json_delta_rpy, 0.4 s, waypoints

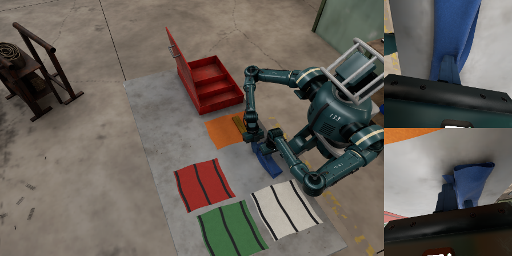R 388 -95 16, 0 47 -88, -100 1 0, 0. L 349 -23 29, 0 -1 -100, 100 -1 0, 0. Base. Camera 987 610 1319, -19 -59 -78, -94 34 -3

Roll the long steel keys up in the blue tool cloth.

{"right": {"position": {"x": 0.0, "y": -0.8, "z": -4.9}, "rotation": {"roll": -0.4, "pitch": 0.2, "yaw": 0.0}}, "left": {"position": {"x": 9.7, "y": 0.0, "z": -1.0}, "rotation": {"roll": 0.0, "pitch": 0.0, "yaw": 0.1}}, "base": {"forward": 0.2, "left": 0.2, "turn_left": 0.0}}
